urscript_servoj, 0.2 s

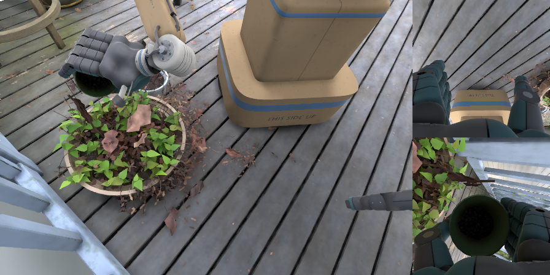R joints -8 52 113 -7 -112 116, 241 -683 325, -32 -85 -42, 1 -45 89, 92, tips 0 -65 180, 43 54 183, 14 54 183, -14 54 183, -43 53 183. L joints 73 -5 62 4 -116 115, 648 -2 321, -20 0 -98, 0 -100 0, 156, tips 0 97 180, 43 -93 183, 14 -93 183, -14 -93 183, -43 -93 183. Torso joints 24. Camera 708 -452 729, -51 12 -85, 12 99 6
servoj([-0.1342, 0.9059, 1.9712, -0.1268, -1.9625, 2.0162]) # right
rq_move(105) # right
set_thumb([0.000, -0.065, 0.180]) # right
set_index([0.043, 0.054, 0.183]) # right
set_middle([0.014, 0.054, 0.183]) # right
set_ring([-0.014, 0.054, 0.183]) # right
set_little([-0.043, 0.053, 0.183]) # right
servoj([1.2794, -0.0907, 1.0818, 0.0772, -2.0244, 2.0138]) # left
rq_move(0) # left
set_thumb([0.000, 0.097, 0.180]) # left
set_index([0.043, -0.093, 0.183]) # left
set_middle([0.014, -0.093, 0.183]) # left
set_ring([-0.014, -0.093, 0.183]) # left
set_little([-0.043, -0.093, 0.183]) # left
set_torso([0.024])

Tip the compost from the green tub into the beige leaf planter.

servoj([-0.1500, 0.9545, 2.0113, -0.0805, -1.9958, 2.0426]) # right
rq_move(129) # right
set_thumb([0.000, -0.052, 0.180]) # right
set_index([0.043, 0.049, 0.183]) # right
set_middle([0.014, 0.049, 0.183]) # right
set_ring([-0.014, 0.049, 0.183]) # right
set_little([-0.043, 0.049, 0.183]) # right
